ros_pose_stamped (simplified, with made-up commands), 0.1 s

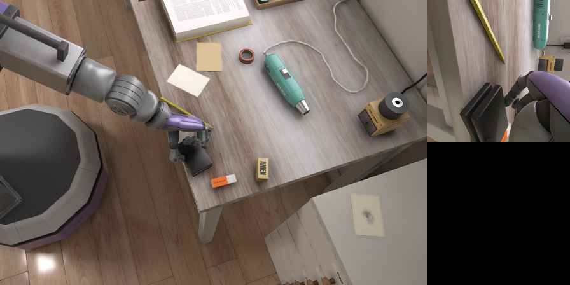R 342 -635 22, -28 -63 -72, 95 -27 -14, 26, tips 16 14 108, 16 79 107, 7 32 70, -8 28 65, -17 31 56. Camera 111 -849 796, 34 24 -91, 66 -75 5
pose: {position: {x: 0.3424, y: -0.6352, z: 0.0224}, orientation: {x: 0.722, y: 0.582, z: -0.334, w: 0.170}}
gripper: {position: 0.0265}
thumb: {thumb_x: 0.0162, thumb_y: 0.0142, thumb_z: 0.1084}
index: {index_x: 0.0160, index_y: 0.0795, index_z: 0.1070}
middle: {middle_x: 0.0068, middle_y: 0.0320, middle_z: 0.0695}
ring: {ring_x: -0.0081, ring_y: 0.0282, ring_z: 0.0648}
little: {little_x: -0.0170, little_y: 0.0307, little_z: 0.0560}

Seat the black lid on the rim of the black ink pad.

pose: {position: {x: 0.3419, y: -0.6343, z: 0.0177}, orientation: {x: 0.722, y: 0.582, z: -0.334, w: 0.170}}
gripper: {position: 0.0115}
thumb: {thumb_x: 0.0157, thumb_y: 0.0199, thumb_z: 0.1076}
index: {index_x: 0.0168, index_y: 0.0737, index_z: 0.1061}
middle: {middle_x: 0.0068, middle_y: 0.0320, middle_z: 0.0694}
ring: {ring_x: -0.0082, ring_y: 0.0283, ring_z: 0.0636}
little: {little_x: -0.0166, little_y: 0.0307, little_z: 0.0565}
